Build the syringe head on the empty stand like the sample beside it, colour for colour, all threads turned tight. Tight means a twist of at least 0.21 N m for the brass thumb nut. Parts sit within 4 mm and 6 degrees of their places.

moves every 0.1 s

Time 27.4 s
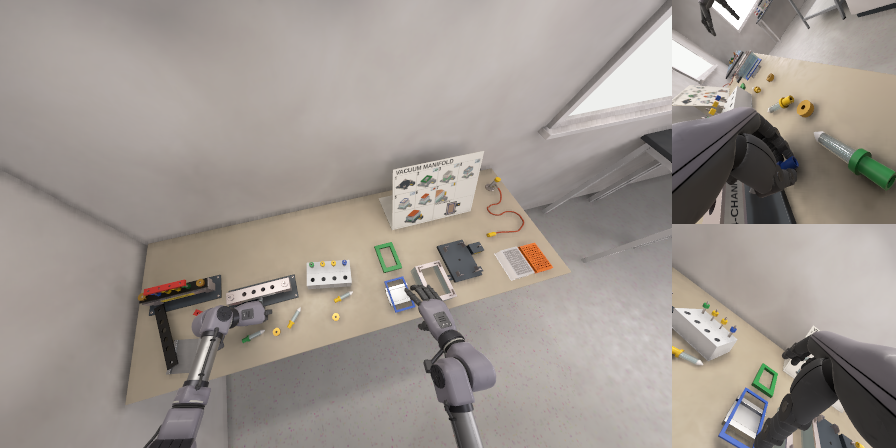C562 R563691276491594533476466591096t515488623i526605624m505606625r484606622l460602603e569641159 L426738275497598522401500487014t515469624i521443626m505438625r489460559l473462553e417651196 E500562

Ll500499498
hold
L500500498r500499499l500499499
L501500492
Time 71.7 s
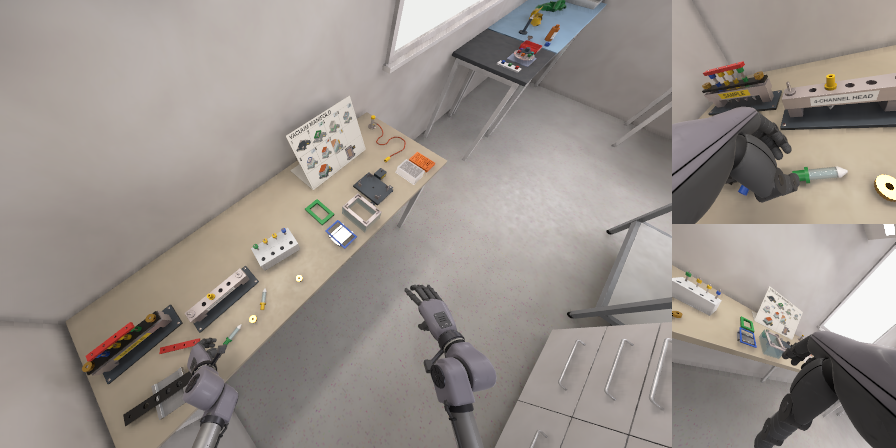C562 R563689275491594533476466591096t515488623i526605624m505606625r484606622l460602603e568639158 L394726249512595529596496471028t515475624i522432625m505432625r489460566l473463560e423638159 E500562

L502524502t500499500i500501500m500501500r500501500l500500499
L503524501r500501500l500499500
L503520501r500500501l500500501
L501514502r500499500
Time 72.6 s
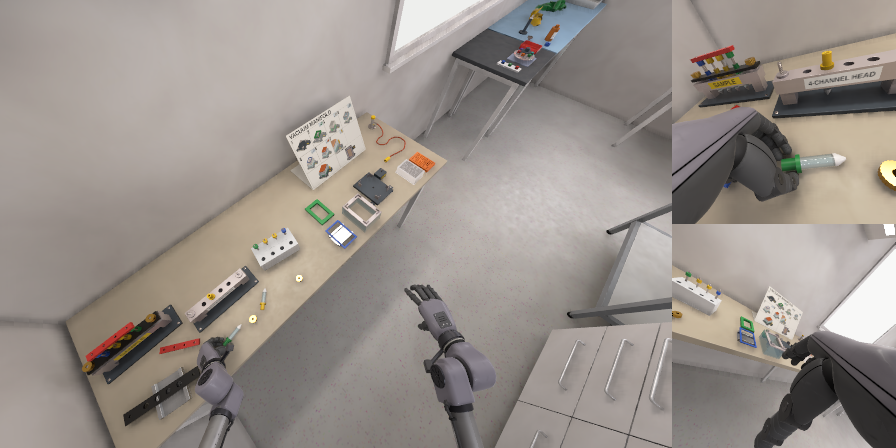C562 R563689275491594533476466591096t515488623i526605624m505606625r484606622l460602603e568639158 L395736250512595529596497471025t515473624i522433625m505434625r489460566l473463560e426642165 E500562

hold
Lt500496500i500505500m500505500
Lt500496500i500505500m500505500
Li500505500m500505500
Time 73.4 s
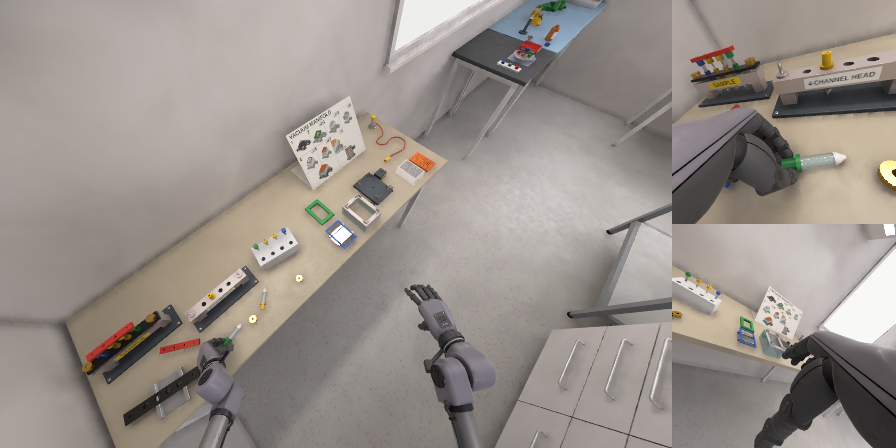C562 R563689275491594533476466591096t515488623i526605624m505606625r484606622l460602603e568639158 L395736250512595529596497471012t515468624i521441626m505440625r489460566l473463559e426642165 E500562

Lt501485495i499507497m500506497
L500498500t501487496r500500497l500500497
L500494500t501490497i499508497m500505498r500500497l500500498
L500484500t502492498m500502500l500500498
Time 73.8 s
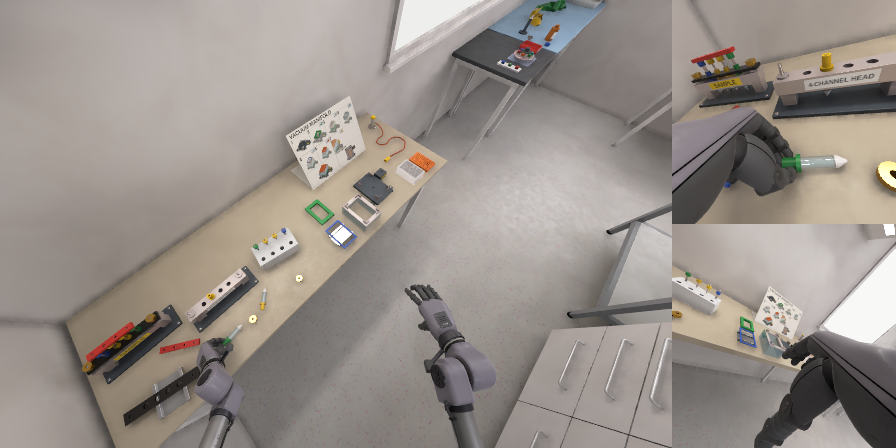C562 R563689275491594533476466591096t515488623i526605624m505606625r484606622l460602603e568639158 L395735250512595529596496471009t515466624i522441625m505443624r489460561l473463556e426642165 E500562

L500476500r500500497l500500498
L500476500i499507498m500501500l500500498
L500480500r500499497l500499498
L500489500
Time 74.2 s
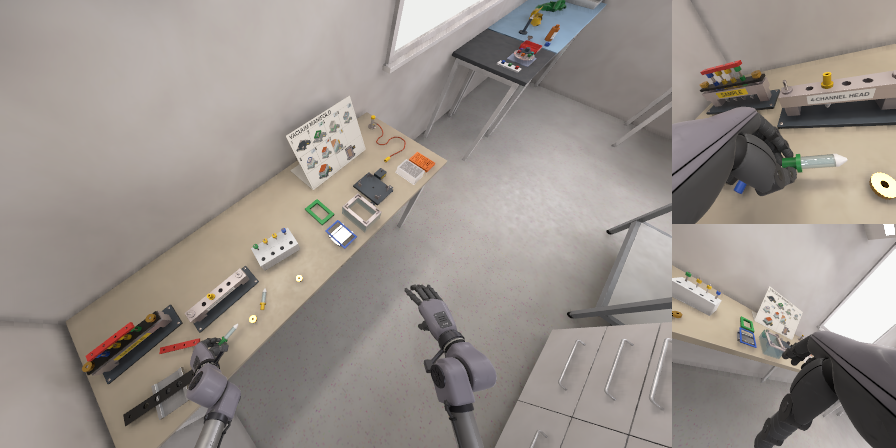C562 R563689275491594533476466591096t515488623i526605624m505606625r484606622l460602603e568639158 L395726250512595529596496471010t515466624i521441626m505442624r488459558l473462553e424639160 E500562

L500496500
Li499508498m500502500r500499498l500499498
hold
L500499500500501500500
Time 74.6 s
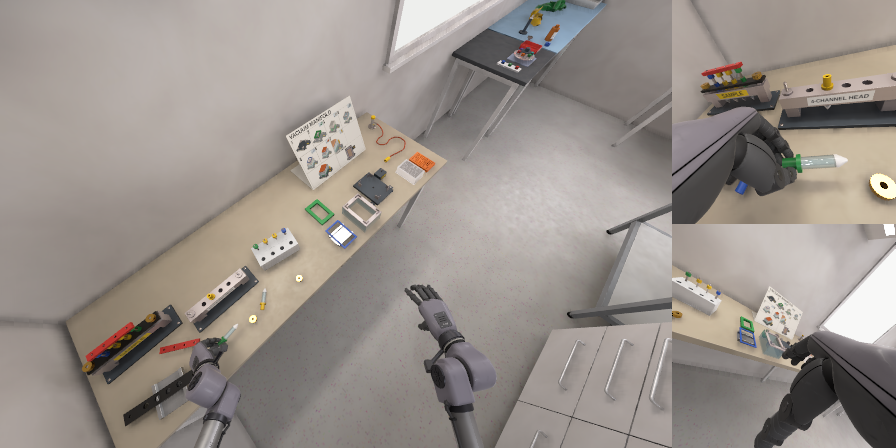C562 R563689275491594533476466591096t515488623i526605624m505606625r484606622l460602603e568639158 L395725250512595528596496471010t515467624i521441626m505443625r488458556l472461551e424639159 E500562

L500496502500502502500t501490497i499508497r500499499l500499499
L500492505500503505500
L501487510499506508500
L501482514498509511500
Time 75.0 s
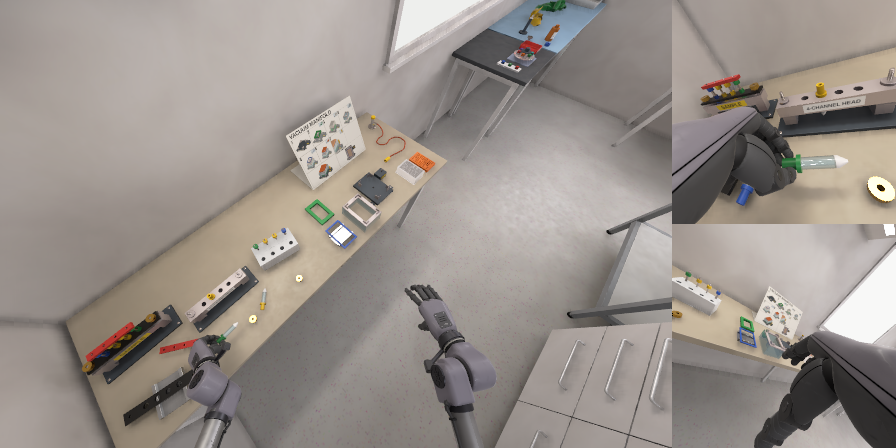C562 R563689275491594533476466591096t515488623i526605624m505606625r484606622l460602603e568639158 L395721253506596527593504465010t515466624i521441626m505443625r488457555l472460551e425639159 E500562

L501480516498511514500
L501481517498511516500
L502484517498511516500
L502485518498512516500
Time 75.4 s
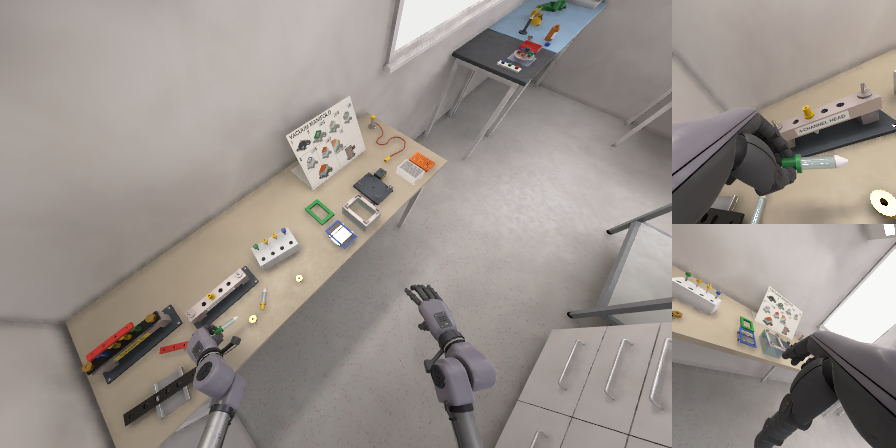C562 R563689275491594533476466591096t515488623i526605624m505606625r484606622l460602603e568639158 L395714260488596524583523450010t515466624i521441626m505443625r488457555l472460551e427640161 E500562

L501487518498512515500
L501488517498511515500
L501488517498511516500
L501489516498512516500
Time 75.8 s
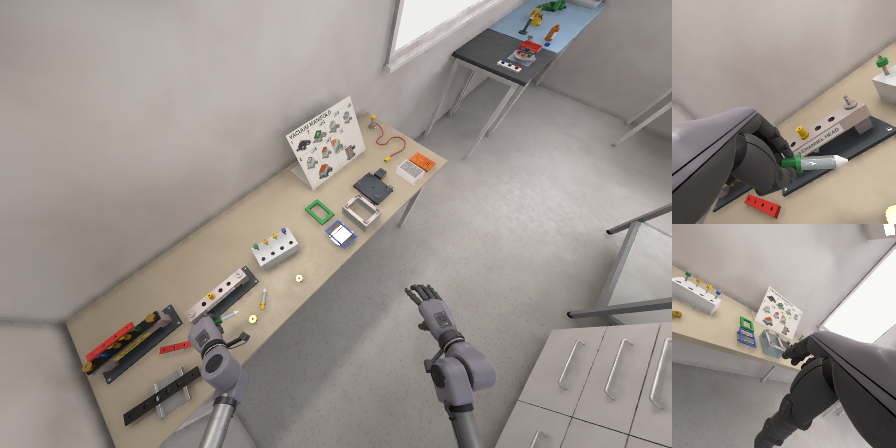C562 R563689275491594533476466591096t515488623i526605624m505606625r484606622l460602603e568639158 L395709267471593524567538436010t515466624i521441626m505443625r488457555l472460551e428642164 E500562

L501490517497512516500
L501490518497512515500
L501491517498512515500
L500491517498512516500
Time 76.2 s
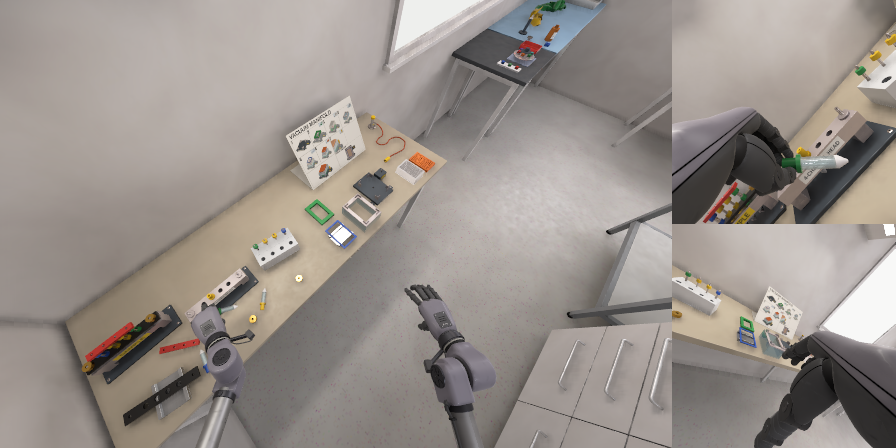C562 R563689275491594533476466591096t515488623i526605624m505606625r484606622l460602603e568639158 L394704274455585527545548425010t515466624i521441626m505443625r488457555l472460551e427644167 E500562

L501492517498512516500t503490497
L501493516498511515500
L500493516498512515500
L500494516498512515500
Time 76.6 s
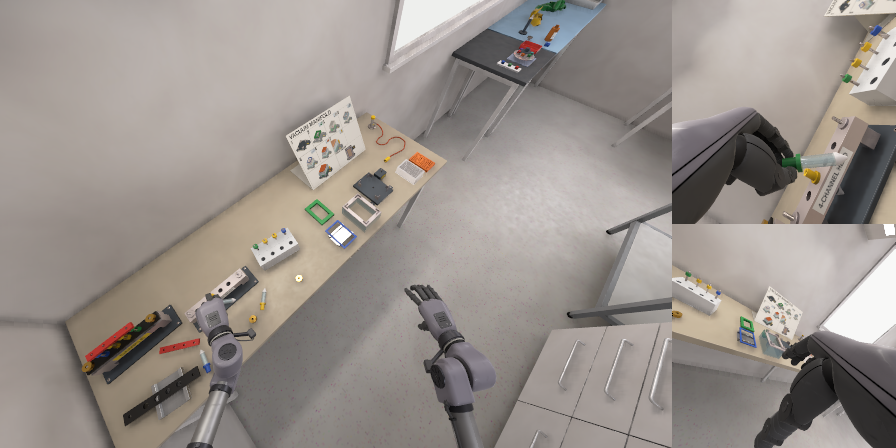C562 R563689275491594533476466591096t515488623i526605624m505606625r484606622l460602603e568639158 L394701281442574533520553418010t516467624i521441626m505443625r488457555l472460551e424645171 E500562

L501494516497512516500
L501495516497512515500
L500495517498512515500
L499497516498511515500
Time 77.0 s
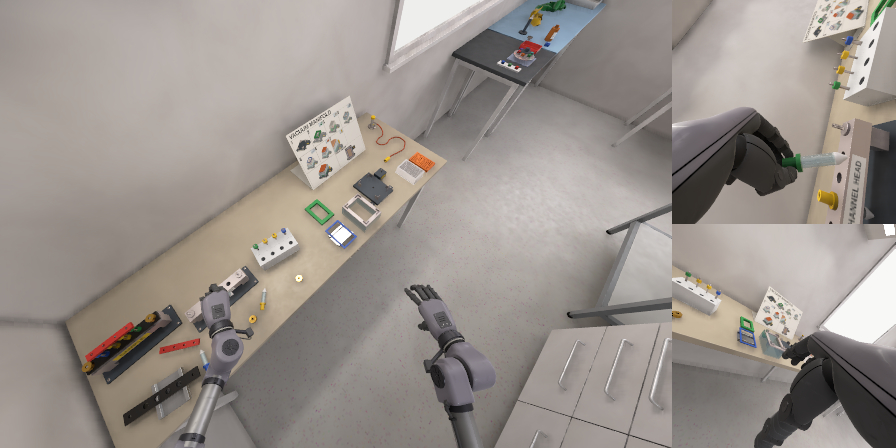C562 R563689275491594533476466591096t515488623i526605624m505606625r484606622l460602603e568639158 L394698288432561541494552415010t516466624i521441626m505443625r488457555l472460551e420645175 E500562

L500497516498512515500
L500498516498512516500
L499499516497512516500
L499501516497512515500t501490497i499509497
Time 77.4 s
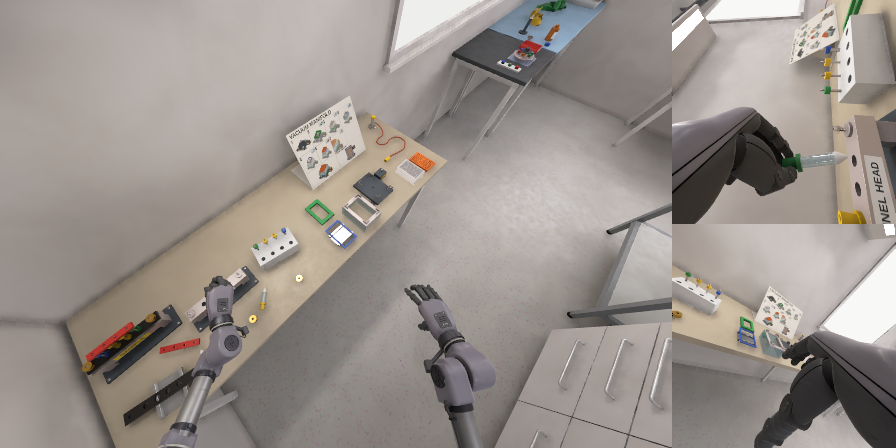C562 R563689275491594533476466591096t515488623i526605624m505606625r484606622l460602603e568639158 L394697296428546551468544416010t516466624i521441626m505443625r488457555l472460551e415645180 E500562

L499504515498511514500
L499506513498510513500
L500506510498508510500
L499503507499505506500
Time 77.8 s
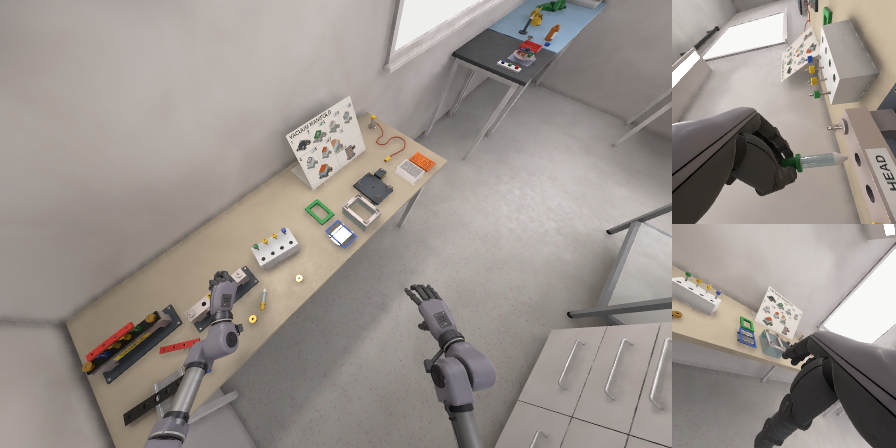C562 R563689275491594533476466591096t515488623i526605624m505606625r484606622l460602603e568639158 L394699301428535560451535420009t515466624i521441626m505443625r488457555l472460551e410645185 E500562

L500502503499502502500
L500501501
hold
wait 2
L500501500501500502500
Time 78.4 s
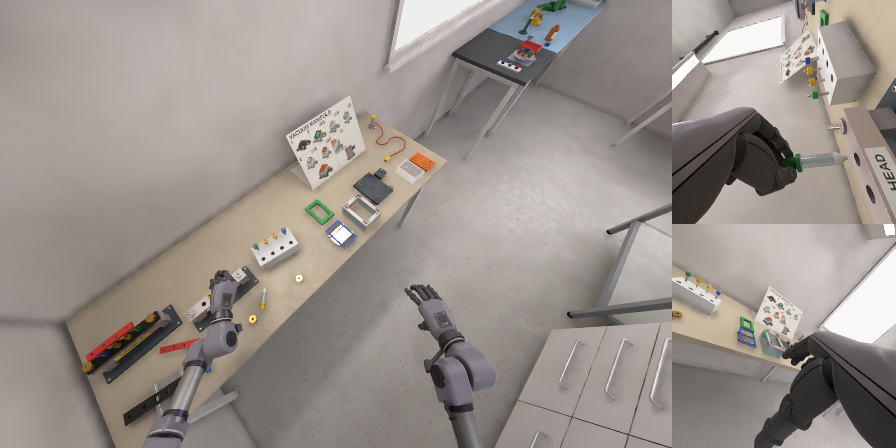C562 R563689275491594533476466591096t515488623i526605624m505606625r484606622l460602603e568639158 L394699301428535560450534420009t515466624i521441626m505443625r488457555l472460551e410645186 E500562

L500502500501500503500
L501504500501500504500
L501505500501500504500
L501509500501500503500
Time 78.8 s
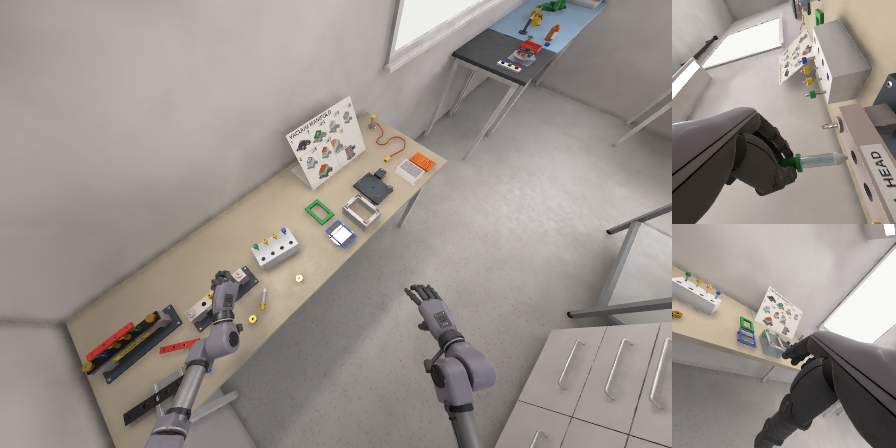C562 R563689275491594533476466591096t515488623i526605624m505606625r484606622l460602603e568639158 L394700301426530561448532421009t515466624i521441626m505443625r488457555l472460551e411646187 E500562

L500512500
L500515500
L500516500
L500518500
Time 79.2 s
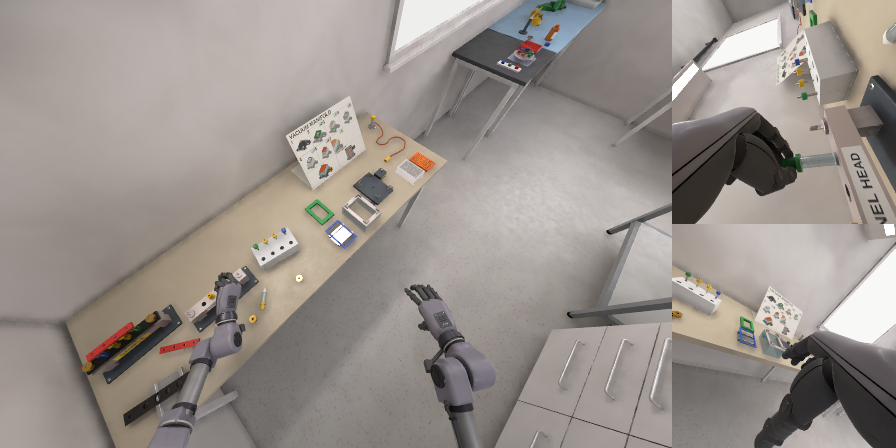C562 R563689275491594533476466591096t515488623i526605624m505606625r484606622l460602603e568639158 L394706301426529561448532421009t515466624i521441626m505443625r488457555l472460551e413647191 E500562

L500521500
L501522500
L501520500
L500514500
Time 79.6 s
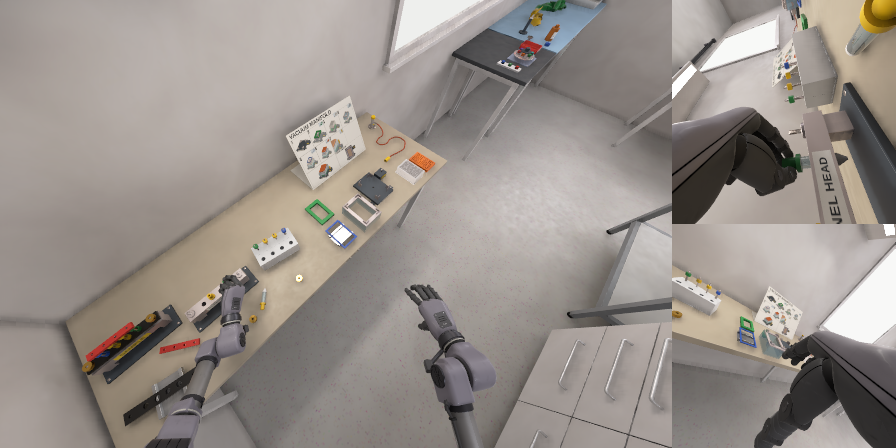C562 R563689275491594533476466591096t515488623i526605624m505606625r484606622l460602603e568639158 L394715301426529561448532421009t515466624i521441626m505443625r488457555l472460551e416649197 E500562

L499508501
L500504500
hold
hold
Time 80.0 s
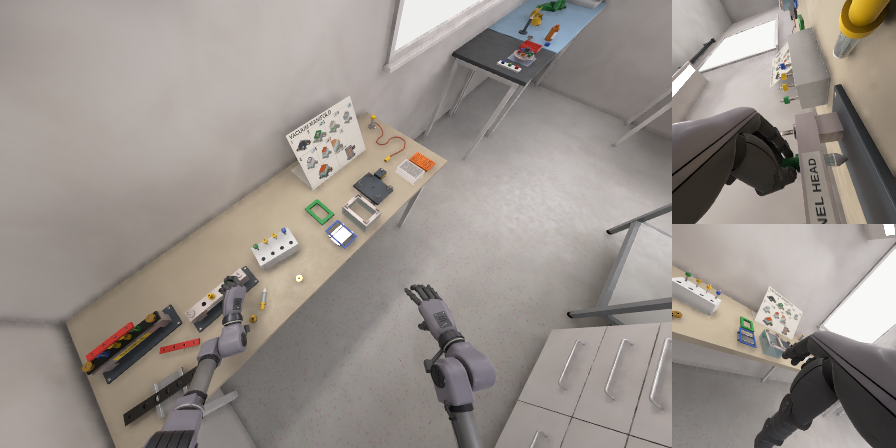C562 R563689275491594533476466591096t515488623i526605624m505606625r484606622l460602603e568639158 L394717301426529561448532421009t515466624i521441626m505443625r488457555l472460551e416649199 E500562

hold
Lt501493499i499507498m500501500
Lt500498500i500502500
Lt500500499i500499500m500499500
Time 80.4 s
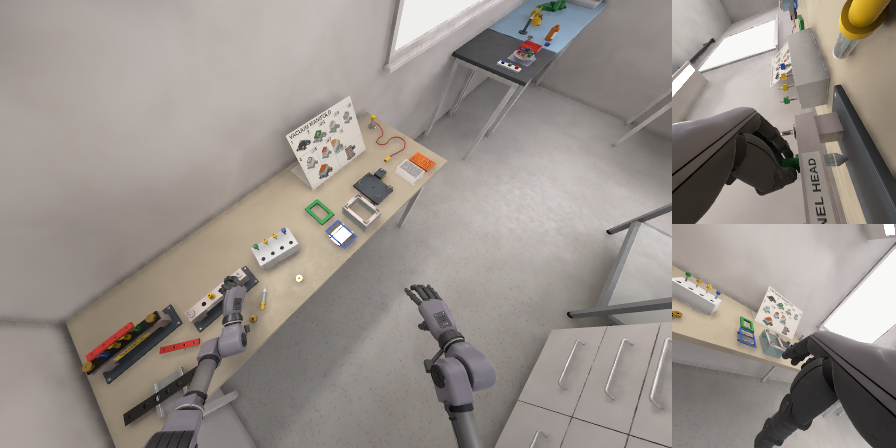C562 R563689275491594533476466591096t515488623i526605624m505606625r484606622l460602603e568639158 L394717301426529561448532421010t515467625i521441626m505443625r488457555l472460551e416649199 E500562

Lt500500499
Lt500500499i500499500m500499500
Lt500501500i500499500m500499500
Lt500503500i500497499m500496499
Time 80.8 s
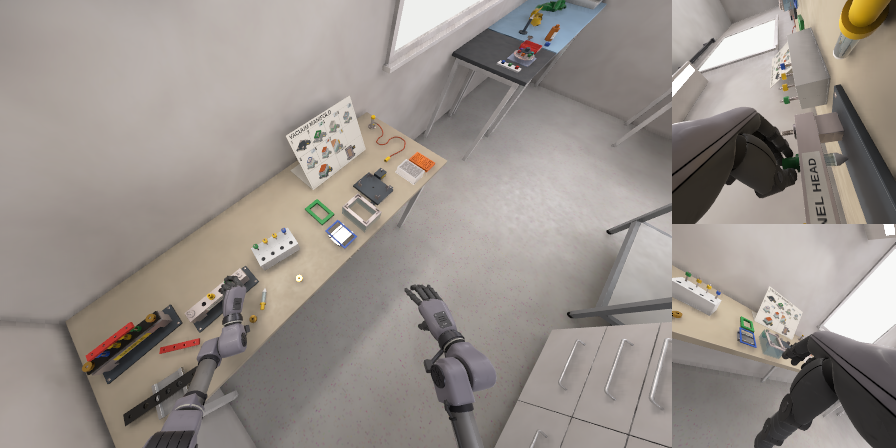C562 R563689275491594533476466591096t515488623i526605624m505606625r484606622l460602603e568639158 L394717301426529561448532421013t515468624i522439626m505441625r488457555l472460551e416649199 E500562

Lt500506500i501493499m500491500r500501503l500501502
Lt500505500m500490500r500503506l501502505
Lt500502501i500497500m500495501r500502507l501502507
Lm500500501r500502506
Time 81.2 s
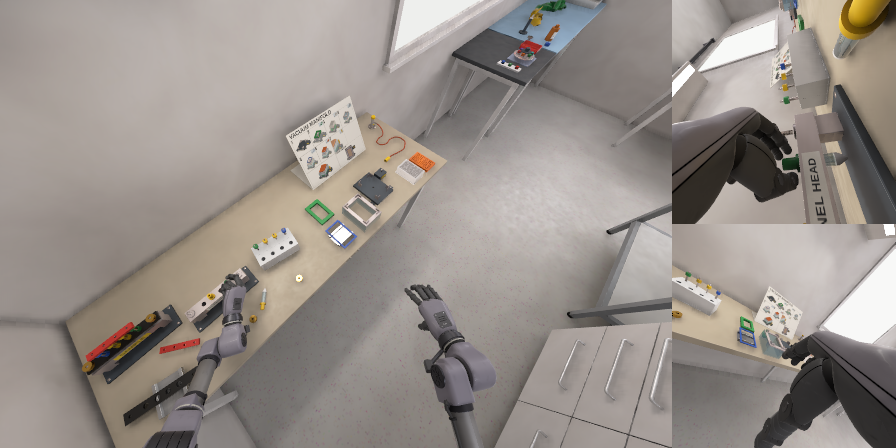C562 R563689275491594533476466591096t515488623i526605624m505606625r484606622l460602603e568639158 L394717301426529561448532421026t515474624i522433625m505432625r489459561l473462555e416649199 E500562

Lt500499500m500502500r500500505l500500504
Lm500501500r500500503
hold
hold
L500496500
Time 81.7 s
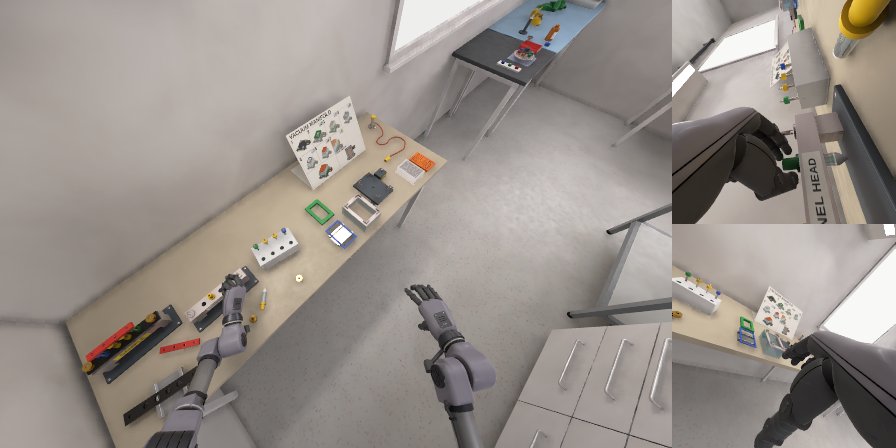C562 R563689275491594533476466591096t515488623i526605624m505606625r484606622l460602603e568639158 L394717301426529561448532421024t515473624i522434625m505433625r489460566l473462559e416649199 E500562

L500490500
L499480500
L499471500t500502500i500498500m500498500
L500471500t500503500i500497500m500497500
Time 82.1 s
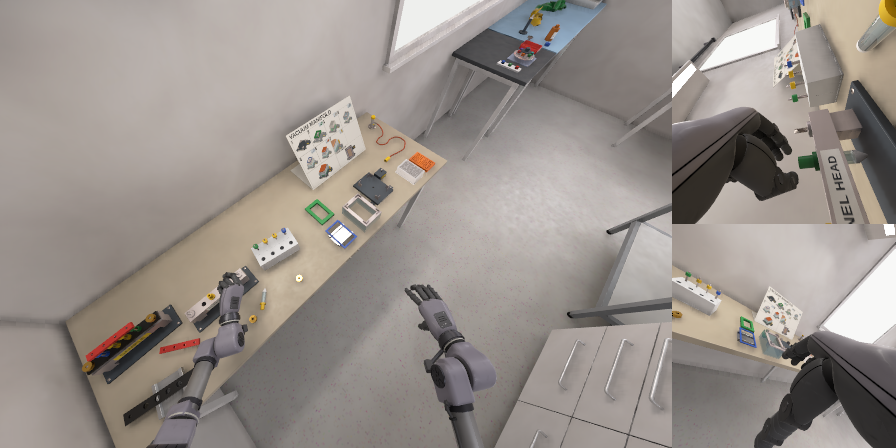C562 R563689275491594533476466591096t515488623i526605624m505606625r484606622l460602603e568639158 L394709302426529561448532421025t515473624i522433625m505433625r489460566l473462559e414648193 E500562

L500477500
L500487500
hold
hold
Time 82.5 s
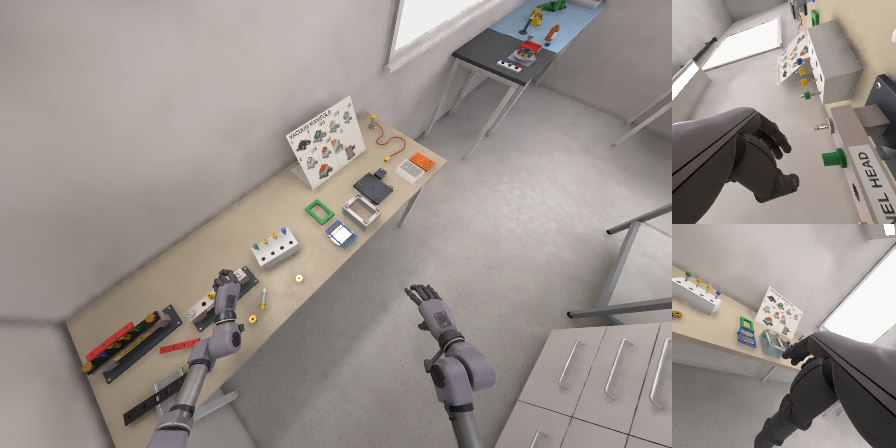C562 R563689275491594533476466591096t515488623i526605624m505606625r484606622l460602603e568639158 L394703301426529561448532421030t515476624i522431625m505431625r489460566l473462559e412646189 E500562

hold
B503498495
B510492482
B520483464
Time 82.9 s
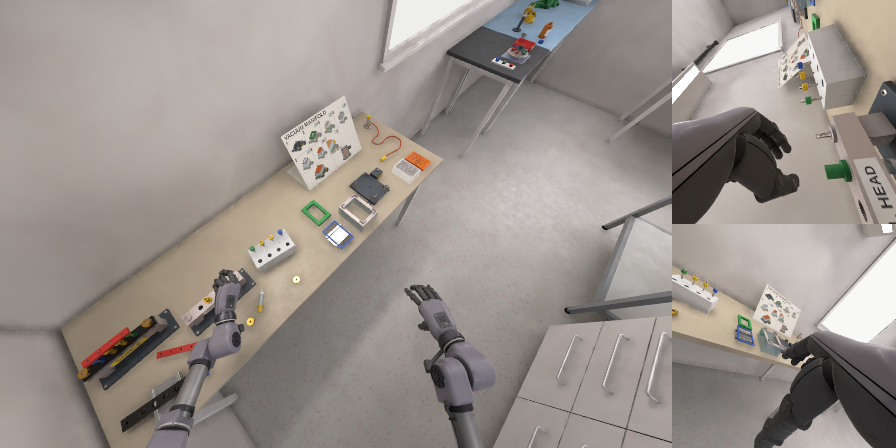C562 R564690275492594533477466591096t515488623i526605624m505606625r484606622l460602603e569640158 L396704303427529562447532422030t515476624i522431625m505431625r489460566l473462559e413647189 E500562

B529475447
B533471438
B534471437
B529475445
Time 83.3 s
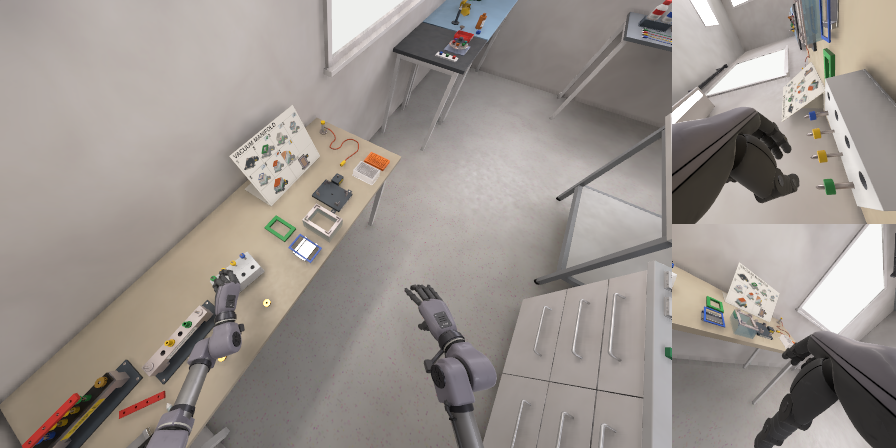C561 R572689280492594533477466591096t515488623i526605624m505606625r484606622l460602603e575639163 L404703310427529562446532422030t515476624i522431625m505431625r489460566l473462559e419647194 E500562

B522481458
B512490477
hold
hold
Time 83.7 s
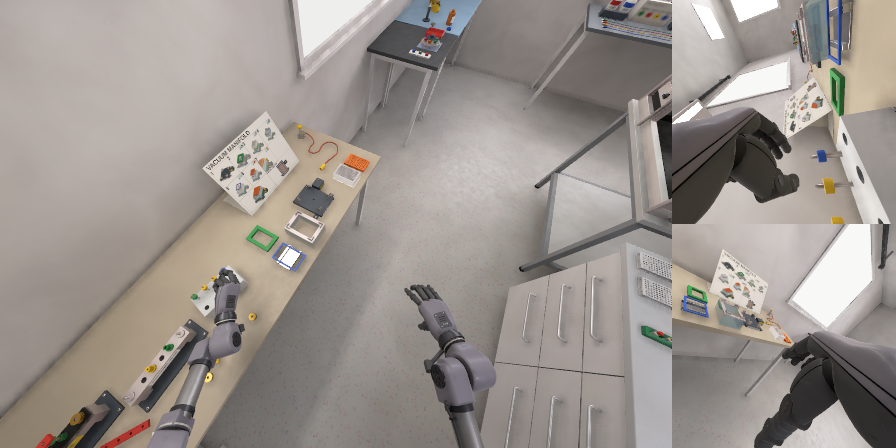C562 R567695274491594533475466590096t515488623i526605624m505606625r484606622l460602603e574645157 L398709299425529560449532420030t515476624i522431625m505431625r489460566l473462559e418652186 E500562

hold
hold
hold
hold
L500501498500498501500
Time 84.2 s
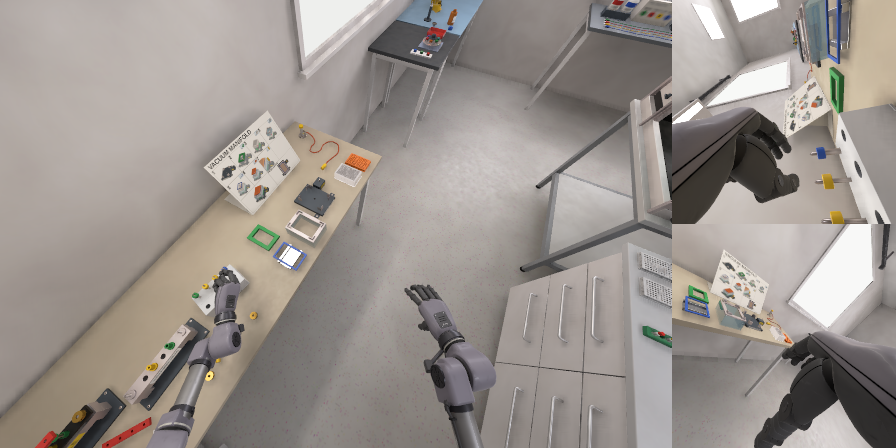C562 R567695274491594533475466591096t515488623i526605624m505606625r484606622l460602603e574645157 L398709299426529560448532421030t515476624i522431625m505431625r489460566l473462559e418652186 E500562

L500502496500494502500
L501504492499489502500
L501505489498486503500
L501507486496483504500
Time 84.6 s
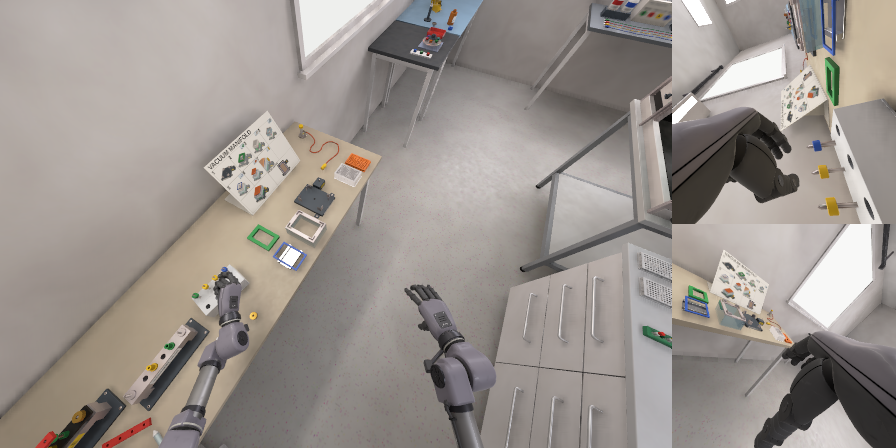C562 R567695274491594533475466591096t515488623i526605624m505606625r484606622l460602603e574645157 L398710295417528549459530414030t515476624i522431625m505431625r489460566l473462559e424654186 E500562

L500506485494482504500
L500506486492482502500
L500506486491482501500
L500505487489483500500
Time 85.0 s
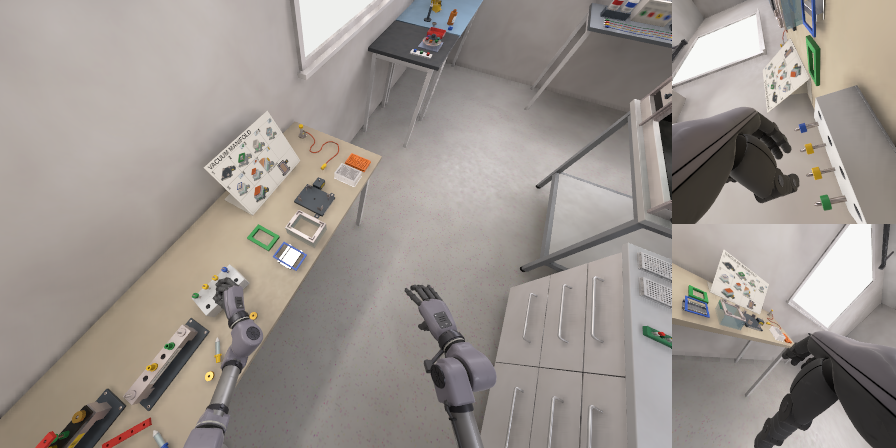C562 R567695274491594533475466591096t515488623i526605624m505606625r484606622l460602603e574645157 L397713288407528524481519404030t515476624i522431625m505431625r489460566l473462559e434657187 E500562

L500505487488485499500
L499504487486487498500
L498504487485488497500
L499504487484489495500
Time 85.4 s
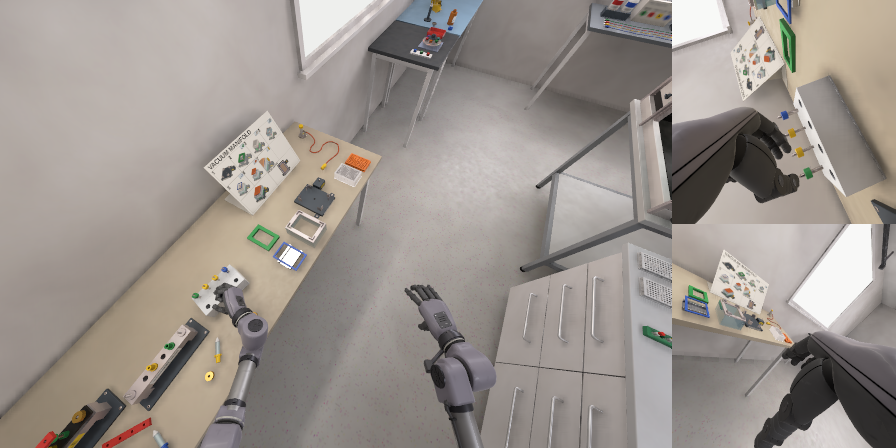C562 R567695274491594533475466591096t515488623i526605624m505606625r484606622l460602603e574645157 L397715282406534499501500400030t515476624i522431625m505431625r489460566l473462559e442658188 E500562

L498504488484490494500
L498504487484492492500
L498504487484494491500
L499504487483496490500
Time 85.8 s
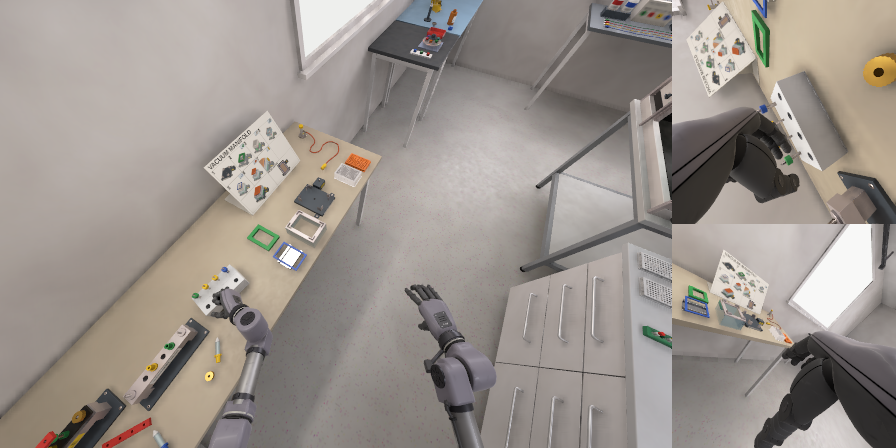C562 R567695274491594533475466591096t515488623i526605624m505606625r484606622l460602603e574645157 L396717276411541480511477403030t515476624i522431625m505431625r489460566l473462559e446658189 E500562

L499504488484498490500
L498504488484499488500
L497504488485500488500
L497503488486502487500
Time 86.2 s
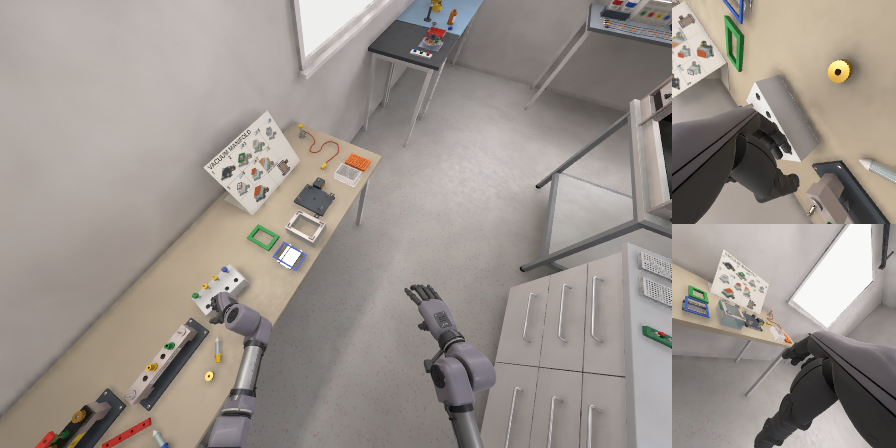C562 R567695274491594533475466591096t515488623i526605624m505606625r484606622l460602603e574645157 L396719270419549468506454412030t515476624i522431625m505431625r489460566l473462559e445658190 E500562

L498503488486503486500
L499503488487504485500
L498503489488505485500
L498504488490506485500
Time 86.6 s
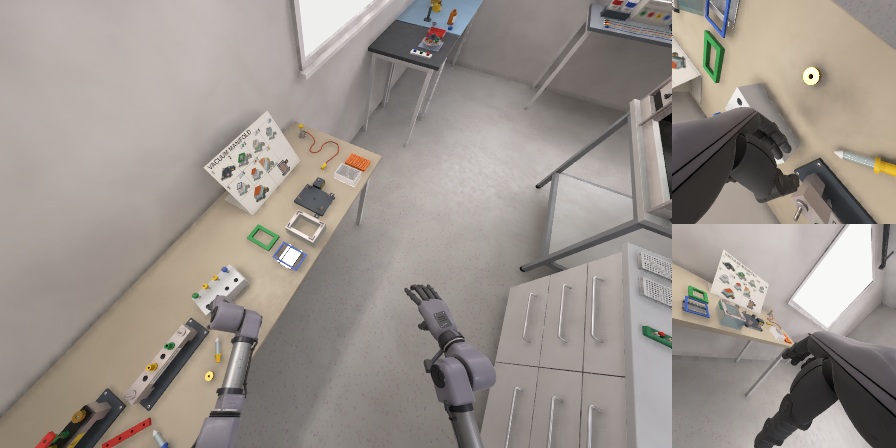C562 R567695274491594533475466591096t515488623i526605624m505606625r484606622l460602603e574645157 L396721265428559463490439422030t515476624i522431625m505431625r489460566l473462559e440658189 E500562

L498504488490507484500
L498503488491508483500
L497502488493508483500
L497503488494508483500
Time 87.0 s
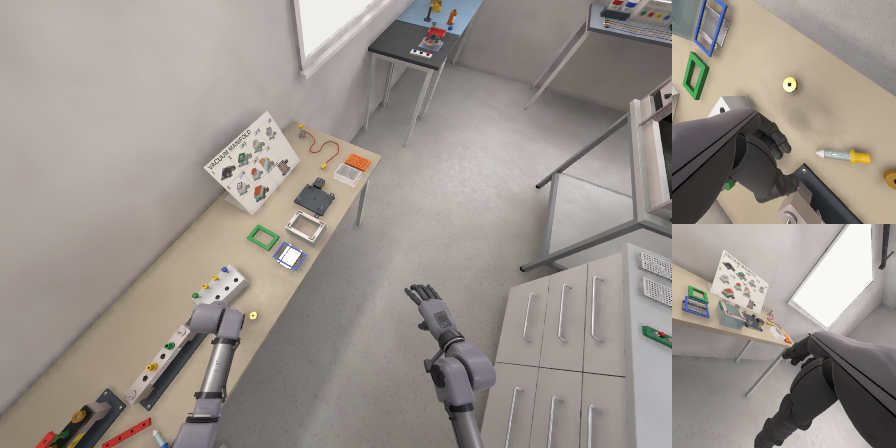C562 R567695274491594533475466591096t515488623i526605624m505606625r484606622l460602603e574645157 L395723260439570463467435432030t515476624i522431625m505431625r489460566l473462559e429655186 E500562

L497503488495509484500
L497503489497510483500
L497503488498510483500
L497503488499509483500
